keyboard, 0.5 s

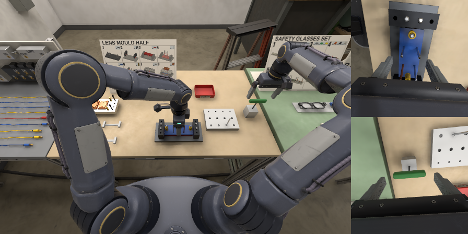R 415 504 474, 0 100 0, -100 0 -1, 110. L 14 582 356, 0 100 0, 0 0 100, 76. Base. Head 0 55. Camera 656, 0 82 57, 100 0 0

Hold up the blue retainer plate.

L> f31 w2
